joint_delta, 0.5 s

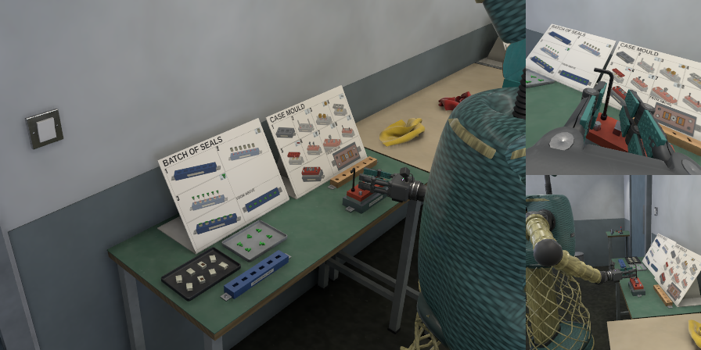R joints 80 54 53 126 -61 54 129, 645 -89 114, 79 61 0, 61 -79 0, 34. Torso joints 710. Base. Camera -655 904 1058, 78 -37 -50, -43 -90 0

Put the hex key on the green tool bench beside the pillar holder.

R504475509484519497500492 B500500500
